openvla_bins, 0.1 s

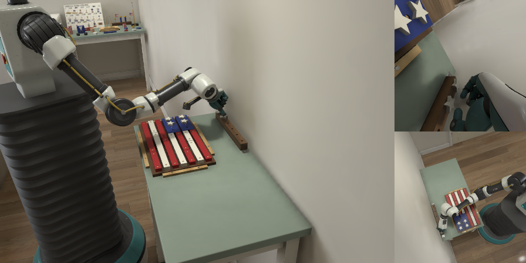R 114 -81 1371, 60 64 47, -16 -48 86, 11, tips 18 28 106, 18 66 108, 6 43 75, -10 40 66, -21 39 59. Base. Camera 663, -4 -87 -49

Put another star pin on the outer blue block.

128 129 129 128 128 128 29 128 128 128 128 128 128 128 128 128 128 128 128 128 128 128 128 128 128
